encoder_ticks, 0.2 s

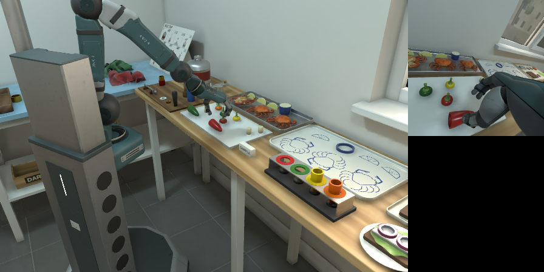R joints 44 -4 142 0 32, 383 -269 91, 33 13 -94, 36 -93 0, 46, tips 15 16 125, 24 77 126, 6 77 125. Torso joints 475. Base. Camera -632 -863 605, 74 48 -46, 53 -85 -4
2548,2004,3663,2052,2415,46,15,16,125,24,77,126,6,77,125,475,0,0,2048

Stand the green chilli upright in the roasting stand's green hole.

2474,2007,3650,2097,2370,46,15,15,125,24,78,126,6,77,125,475,0,0,2048
